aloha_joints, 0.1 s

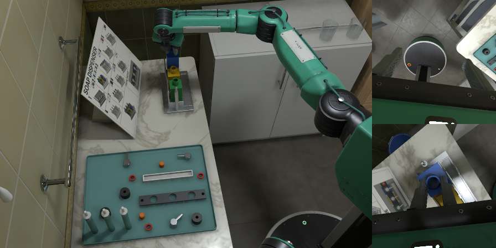R joints 80 108 -83 72 74 -93 106, 204 -919 182, -27 -22 -94, -61 79 -1, 23. L joints 104 13 -80 83 -77 105 -107, 578 -17 360, 0 0 -100, 0 -100 0, 110. Torso joints 631. Base. Camera 793 47 1175, -34 -50 -79, -83 56 0
[1.822, 0.228, -1.393, 1.448, -1.350, 1.827, -1.869, 1.00, 1.394, 1.879, -1.454, 1.252, 1.291, -1.630, 1.858, 0.21, 0.631, 0.000, 0.000, 0.000]

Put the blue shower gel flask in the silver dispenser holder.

[1.821, 0.228, -1.393, 1.449, -1.350, 1.827, -1.870, 1.00, 1.393, 1.876, -1.454, 1.249, 1.290, -1.629, 1.859, 0.11, 0.631, 0.000, 0.000, 0.000]
